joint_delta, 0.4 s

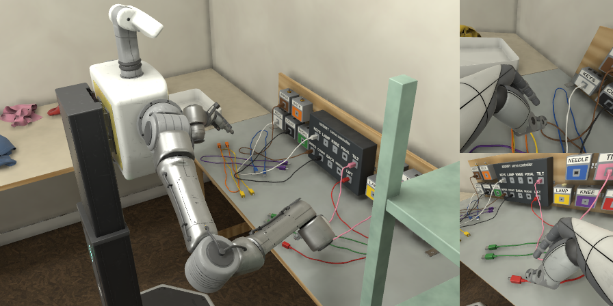R joints -17 66 -4 119 98 -43 5, 418 -368 884, -17 62 -76, 97 25 -1, 12, tips 15 30 134, 16 71 135, 7 47 80, -11 43 72. L joints -7 24 -29 130 -32 -86 121, 500 300 922, 68 -19 -71, -26 -97 0, 13, tips 15 -30 134, 16 -71 136, 7 -47 80, -11 -43 71. Torso joints 789. Base. Camera -281 -1371 1916, 36 78 -52, 89 -44 -4

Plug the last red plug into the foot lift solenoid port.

R515482494461544459411501t500499500i500501500m500500499r500500500 L500500500501500499500501t500500500i500500500m500500500r500500500 B500500500
